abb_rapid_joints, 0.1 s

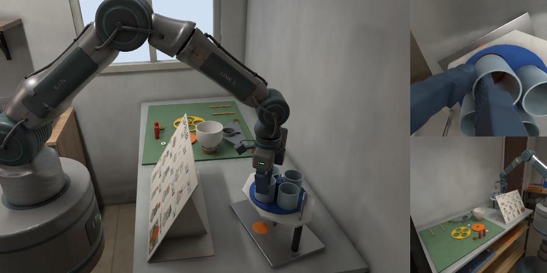R joints 8 44 84 0 52 23, 658 -91 186, 1 0 -100, 53 85 1, 6. Torso joints 243. Base. Camera 406 -735 733, 12 86 -49, 99 -15 -1
MoveAbsJ [8.3,43.8,84.1,0.4,51.6,23.1], vmax, fine, tool0;
g_MoveTo 5.6;
Set_torso [243.4];
Set_base [0.0,0.0,0.0];

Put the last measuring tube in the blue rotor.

MoveAbsJ [8.3,44.1,84.3,0.4,51.2,23.1], vmax, fine, tool0;
g_MoveTo 3.1;
Set_base [0.0,-0.1,0.0];
